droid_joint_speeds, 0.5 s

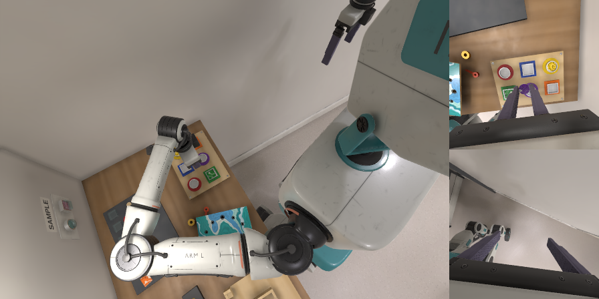R joints 15 108 7 119 -64 100 -150, 308 -404 224, 0 0 -100, 0 -100 0, 128. L joints 91 51 -89 110 -87 90 -46, 430 212 77, -1 -4 -100, 96 -26 0, 28. Torso joints 318. Base. Camera 122 301 835, 32 -24 -92, -71 -70 -6

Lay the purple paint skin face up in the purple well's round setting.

[0.00, 0.00, 0.00, 0.00, 0.00, 0.00, 0.00, 0.00, -0.08, -0.18, -0.03, -0.11, -0.07, -0.07, 0.05, 0.82, 0.000, 0.000, 0.000, 0.000]
